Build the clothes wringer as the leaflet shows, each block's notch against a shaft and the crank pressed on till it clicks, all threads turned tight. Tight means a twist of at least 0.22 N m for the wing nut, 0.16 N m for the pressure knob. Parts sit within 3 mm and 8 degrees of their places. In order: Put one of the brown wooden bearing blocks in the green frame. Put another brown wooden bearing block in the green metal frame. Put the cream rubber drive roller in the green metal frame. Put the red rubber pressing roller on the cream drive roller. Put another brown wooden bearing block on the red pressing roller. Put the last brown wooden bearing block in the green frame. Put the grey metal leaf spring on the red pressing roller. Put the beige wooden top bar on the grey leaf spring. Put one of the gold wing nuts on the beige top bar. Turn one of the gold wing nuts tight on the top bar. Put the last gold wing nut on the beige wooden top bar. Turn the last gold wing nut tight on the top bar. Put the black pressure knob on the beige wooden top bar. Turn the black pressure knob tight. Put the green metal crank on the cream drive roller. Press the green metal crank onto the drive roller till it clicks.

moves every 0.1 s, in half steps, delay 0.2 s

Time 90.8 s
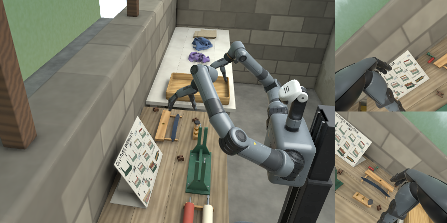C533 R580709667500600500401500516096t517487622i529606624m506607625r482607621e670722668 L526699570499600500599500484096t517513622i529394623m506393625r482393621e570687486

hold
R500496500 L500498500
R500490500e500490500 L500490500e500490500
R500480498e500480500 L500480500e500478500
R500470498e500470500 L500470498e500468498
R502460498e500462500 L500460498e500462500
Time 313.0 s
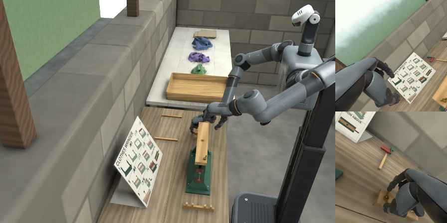C533 R556797651498600499405498531017t517522623i526569625m506544574r487540566e625694701 L550682511475596515585529456026t516482624i526425625m506456575r487460567e662611503

Rm500500497r500500497
Rm500500497
Rm500500497r500501498
hold
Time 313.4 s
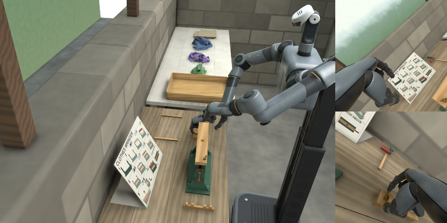C533 R556797651498600499405498531016t517523623i525568625m506544570r487540562e625694701 L550682511475596515585529456026t516482624i526425625m506456575r487460567e662611503

R500496500
R500494500e494490501
R500490500
R500486500
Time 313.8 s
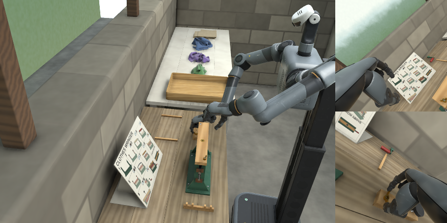C533 R556796651498600499405498531016t517523623i525568625m506544567r487541560e625694701 L550682511475596515585529456026t516482624i526425625m506456575r487460567e662611503

R500480500
R500476500
R500468502
R500462502
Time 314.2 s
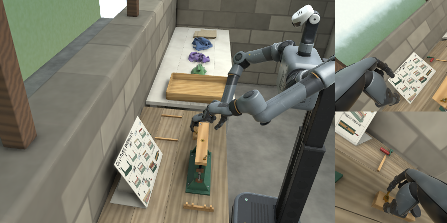C533 R556793651498600499405498531016t517523623i525568625m506544567r487541560e624692702 L550682511475596515585529456026t516482624i526425625m506456575r487460567e662612503

R498464500
R500472500
R500484500
hold
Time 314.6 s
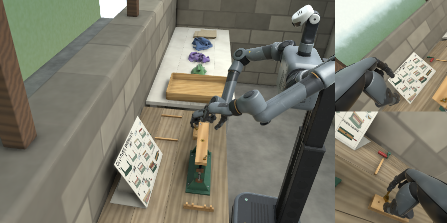C533 R555785651498600499405498531016t517523623i525568625m506544567r487541560e625688705 L550682511475596515585529456026t516482624i526425625m506456575r487460567e662612503

hold
R500500500
R502496500e496490501
R505472495498492500500
R511446486498482500500
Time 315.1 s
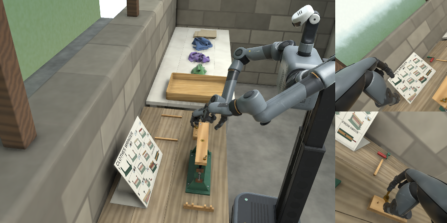C533 R555784651498600499405498531016t517523623i525568625m506544567r487541560e625686706 L550682511475596515585529456026t516482624i526425625m506456575r487460567e662612503

R514424480500472500500
R517416475500466500500e506436530
R512418470498462500500e504434523
R507430467498462500500e501442515
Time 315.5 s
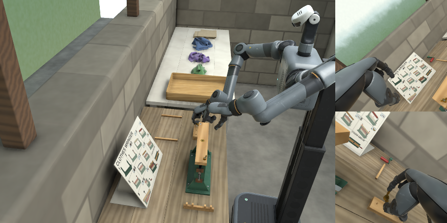C533 R558774649498600499402498519016t517523623i525568625m506544567r487541560e625679710 L550683511476596515585529456026t516482624i526425625m506456575r487460567e662612504

R503440464500462500500e497450506
R499448461500462500500e496454501
R498456461498462498500e491456494
R496460460498462498500
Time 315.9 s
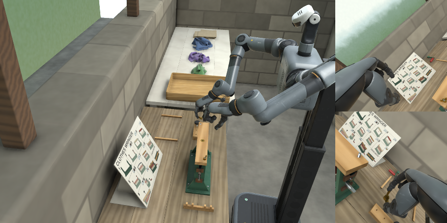C533 R560758642498600498400498491016t517523623i525568625m506544567r487541560e625666714 L550682511475596515585529456026t516482624i526425625m506456575r487460567e662612504

R492466458498462500500
R490470457498462500500
R490472457500462500500
R490474457500464500500
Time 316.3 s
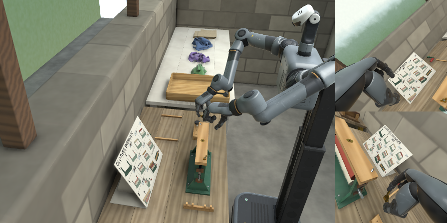C533 R559750633499600497407498463016t517523623i525568625m506544567r487541560e623658711 L550682511475596515585529456026t516482624i526425625m506456575r487460567e662611503

R490478459498464500500
R489478461498462500500
R491482464500462500500
R490486466500462502500
